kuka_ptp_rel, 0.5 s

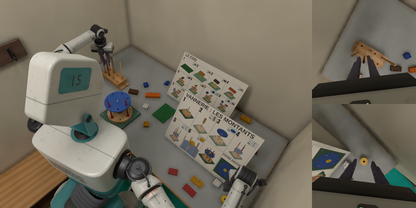R joints 92 121 -87 111 91 -95 61, 198 -590 827, 0 0 -100, -95 -32 0, 56. L joints 112 31 -115 48 -73 87 -144, 639 347 926, 14 6 -99, 37 -93 -1, 25. Torso joints 237. Base. Camera -184 -427 1812, 57 28 -77, 45 -89 0

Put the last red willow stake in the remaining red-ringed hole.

L: PTP_REL {A1 -0.08, A2 0.08, A3 0.00, A4 0.08, A5 -0.05, A6 -0.13, A7 0.00}
L: GRIP(0.0)
